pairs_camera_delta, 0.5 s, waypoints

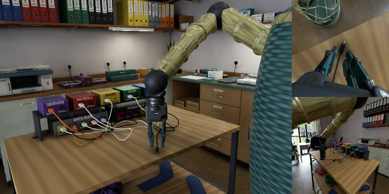R 43 169 859, 3 98 21, -100 1 8, 27. Base. Camera 398, -2 -97 -23

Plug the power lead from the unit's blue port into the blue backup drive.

position x=+1 y=+20 z=+4 rotation rx=+0.0 ry=-0.1 rz=+0.2 | base forward=+0 left=+0 turn_left=+0.0
